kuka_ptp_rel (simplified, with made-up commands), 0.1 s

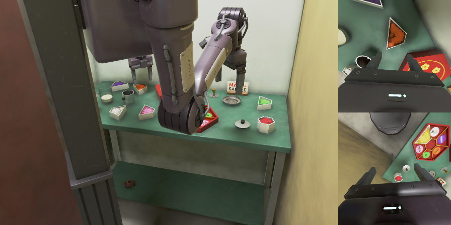R joints 4 -5 -37 108 -4 -115 41, 375 24 249, 0 0 -100, 0 100 0, 110. L joints 66 90 -121 85 -34 4 2, 244 576 84, 0 0 -100, 100 9 0, 72. Torso joints 918. Base. Camera -116 -687 642, 31 81 -50, 92 -39 -5

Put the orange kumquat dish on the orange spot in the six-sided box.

R: PTP_REL {A1 -0.05, A2 0.03, A3 0.01, A4 0.08, A5 0.00, A6 0.00, A7 -0.02}
L: PTP_REL {A1 -1.19, A2 -1.32, A3 -0.64, A4 -2.53, A5 1.62, A6 1.36, A7 -1.19}
